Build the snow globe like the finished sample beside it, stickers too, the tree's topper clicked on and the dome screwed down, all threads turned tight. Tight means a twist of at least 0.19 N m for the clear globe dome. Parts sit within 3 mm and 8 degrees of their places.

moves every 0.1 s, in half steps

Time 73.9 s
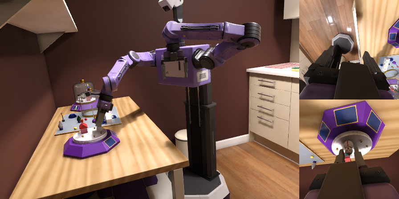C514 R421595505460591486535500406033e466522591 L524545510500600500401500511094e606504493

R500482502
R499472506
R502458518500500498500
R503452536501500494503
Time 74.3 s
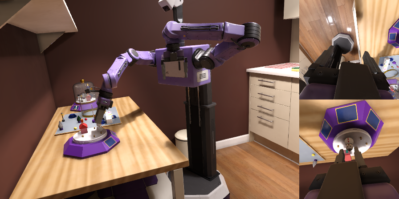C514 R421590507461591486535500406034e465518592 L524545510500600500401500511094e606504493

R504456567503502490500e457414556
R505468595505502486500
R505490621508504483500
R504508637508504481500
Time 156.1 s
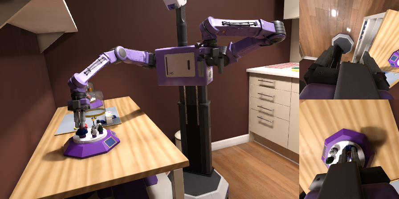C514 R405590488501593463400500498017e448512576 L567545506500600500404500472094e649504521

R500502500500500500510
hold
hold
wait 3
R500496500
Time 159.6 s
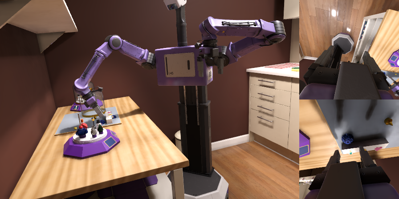C514 R411602571540591512473500596063e441493595 L567545506500600500404500472094e649504521

hold
hold
hold
R500502500
R500506500
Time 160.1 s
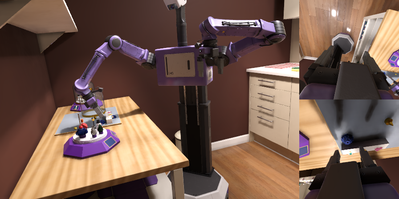C514 R411602571540591512473500596063e441494595 L567545506500600500404500472094e649504521

R502516498
R502528498
R504542498
R502550498
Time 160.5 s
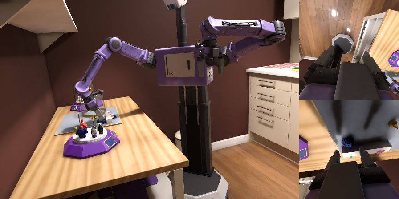C514 R412606571540591512473499596063e440496594 L567545506500600500404500472094e649504521

R502548500
R500540500
R502526500
R500514500
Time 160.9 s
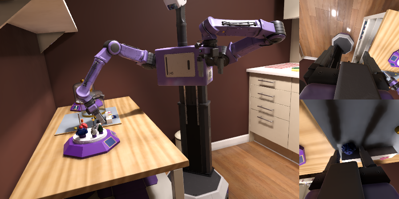C514 R412613570540591512473499596063e439501592 L567545506500600500404500472094e649504521

R500506500498500500500
hold
hold
R500500500500500500460
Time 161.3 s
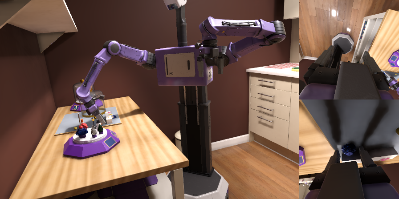C514 R412614570541591511473500596063e438501592 L567545506500600500404500472094e649504521

R500500500500500500460
R500500500500500500460
R500500500500500500490
R500500500500500500490
R500500500500500500490
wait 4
R500498500
R500494498
R501482494500504500500
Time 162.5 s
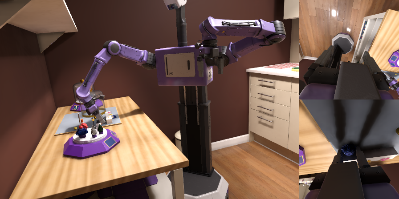C514 R412613570541591511473500596043e438501592 L567545506500600500404500472094e649504521

R499468488500508500500
R499450470500520500500
R498436452500532500500
R499424424500548500500
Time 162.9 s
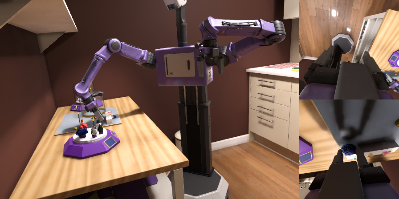C514 R412608568541591509479500598043e440497593 L567545506500600500404500472094e649504521

R499420401500562498500
R496420385500572498500
R495420377500578498500
R493420373500580500500
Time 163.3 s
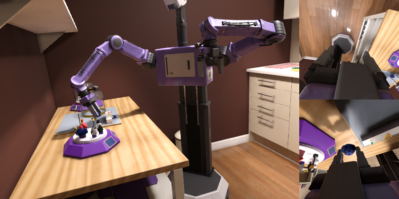C514 R411595552542591495513500599043e443493592 L567545506500600500404500472094e649504521

R492420371498582500500
R492422371498582500500
R492422371498582500500
R490424371498582500500
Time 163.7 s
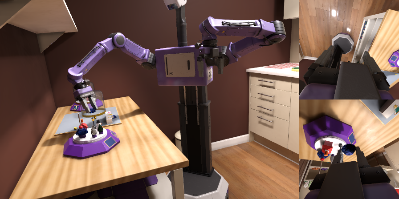C514 R410583531535591477555500583043e448491589 L567545506500600500404500472094e649504521

R487426372498582500500
R487430372498584500500
R487434374500584500500
R487446380500580500500
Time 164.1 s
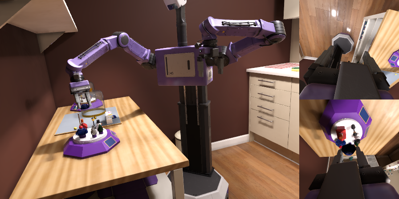C514 R407570508519591463590500544043e455491582 L567545506500600500404500472094e649504521

R488460388498574500500
R490484409498562502500
R494504429498548502500
R496518455500530502500
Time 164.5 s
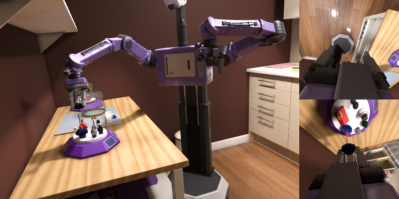C514 R406565492504591458600500509042e460497575 L567545506500600500404500472094e649504521

R496522476500516500500
R497518490500508500500
hold
R498506500
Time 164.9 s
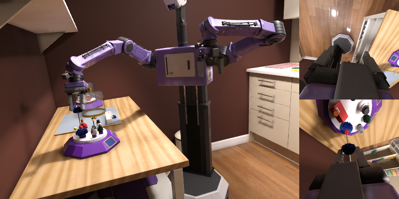C514 R405568489501591458600500502042e460500572 L567545506500600500404500472094e649504521

hold
hold
hold
R500502500
R500504500
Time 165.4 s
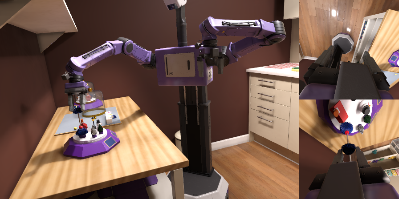C514 R405569488501591458600500501042e460500572 L567545506500600500404500472094e649504521

R500508498
R500510498
R500512500
R500512500
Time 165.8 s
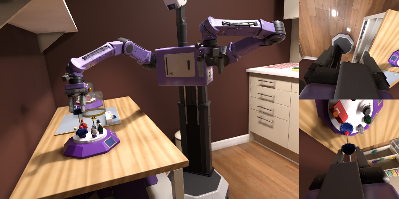C514 R405570488501591458600500502042e460501572 L567545506500600500404500472094e649504521

R500512500
R500512500
hold
R500506500
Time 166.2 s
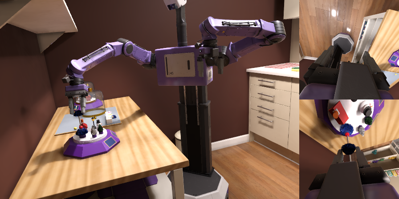C514 R405572488501591458600500501042e460502572 L567545506500600500404500472094e649504521

hold
hold
hold
R500504500
R500510500
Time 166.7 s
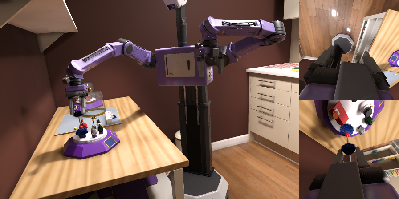C514 R405573488501591458600500501042e460502572 L567545506500600500404500472094e649504521

R500526500e505512492
R500542500
R500556500
R500560500
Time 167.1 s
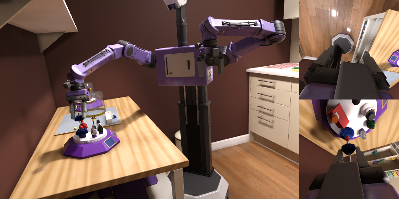C514 R405579488501591458600500502042e460505570 L567545506500600500404500472094e649504521

R500554502
R500540502
R500526502
R500514500
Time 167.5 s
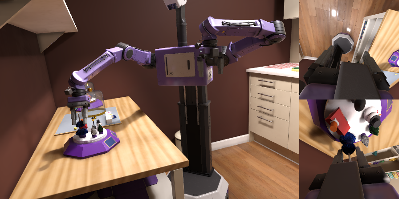C514 R405586488501591458600500501042e459508570 L567545506500600500404500472094e649504521

hold
hold
hold
hold
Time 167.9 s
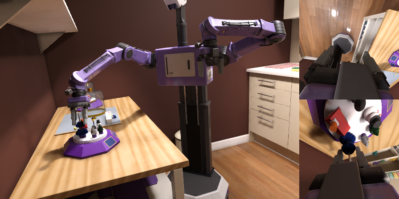C514 R405586488500591458600500501042e459508569 L567545506500600500404500472094e649504521

hold
R500504500
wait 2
R500504500500500500510
hold
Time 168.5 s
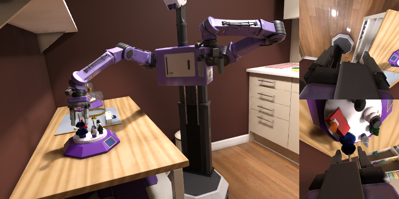C514 R405586488501591458600500501052e459509569 L567545506500600500404500472094e649504521

R500504500
hold
hold
hold
R500496500
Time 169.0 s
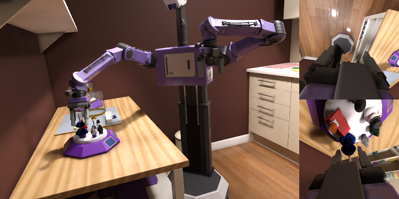C514 R406587488501591458600500501052e459509569 L567545506500600500404500472094e649504521

R500492500
R500482500
R500470500
R500454500
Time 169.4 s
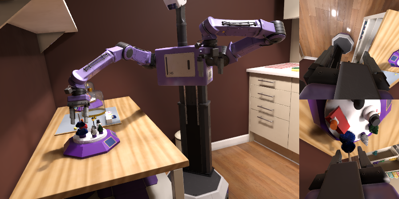C514 R405584488500591458600500501052e459507570 L567545506500600500404500472094e649504521

R500442502
R499436508
R496434518
R491450537
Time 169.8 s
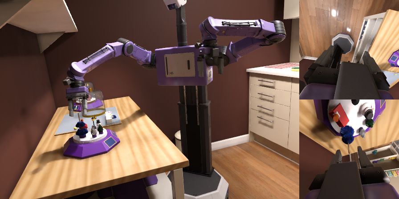C514 R405574490500591458600500501052e460502571 L567545506500600500404500472094e649504521

R484468561500500500486
R476498588
R468522610e492448539
R461544623e482460543
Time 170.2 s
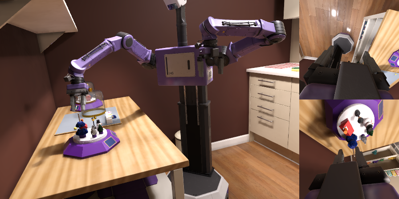C514 R401573504500590457600500501038e460493577 L567545506500600500404500472094e649504521

R452554628
R446560628
R440562627
R434566625
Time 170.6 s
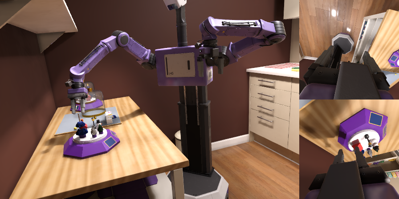C514 R392583524500590457600500501038e454489585 L567545506500600500404500472094e649504521

R429566620
R423568614
R422570607
R427570594e439552535
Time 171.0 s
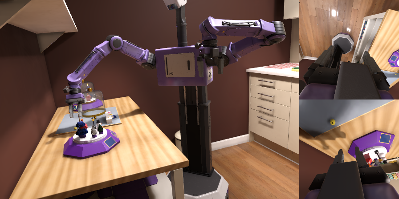C514 R382592540501590457600500501038e443493593 L567545506500600500404500472094e649504521

R435566578
R451556558
R467544537
R482530520
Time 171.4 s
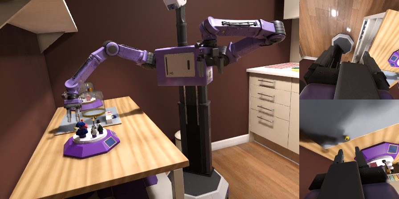C514 R372603552501590457600500502038e435501597 L567545506500600500404500472094e649504521

hold
R498506502
hold
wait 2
R500502500
